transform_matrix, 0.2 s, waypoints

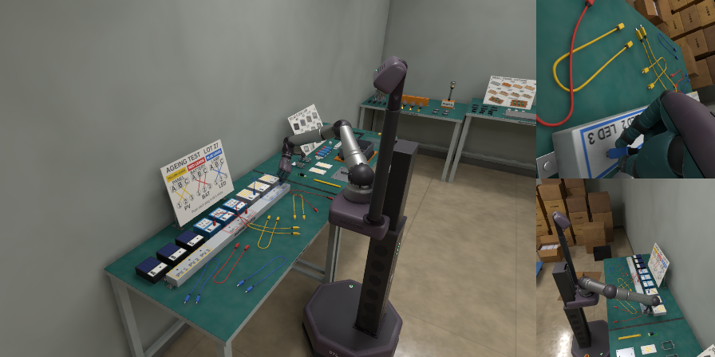R 555 -140 69, 27 27 -92, -64 77 4, 0, tips 6 38 124, 17 56 127, 7 44 63, -10 43 56, -22 42 51. Base. Camera -326 1411 1040, 47 -75 -47, -85 -53 0
matrix: -0.719 -0.642 0.266 0.555 -0.582 0.766 0.273 -0.140 -0.379 0.042 -0.925 0.069; gripper: 0.000; thumb: 0.006 0.038 0.124; index: 0.017 0.056 0.127; middle: 0.007 0.044 0.063; ring: -0.010 0.043 0.056; little: -0.022 0.042 0.051
base: 0.000 0.000 0.000

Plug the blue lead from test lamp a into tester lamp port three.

matrix: -0.720 -0.641 0.267 0.557 -0.583 0.767 0.268 -0.142 -0.376 0.037 -0.926 0.060; thumb: 0.014 0.065 0.113; index: 0.022 0.025 0.112; middle: 0.007 0.045 0.063; ring: -0.010 0.042 0.057
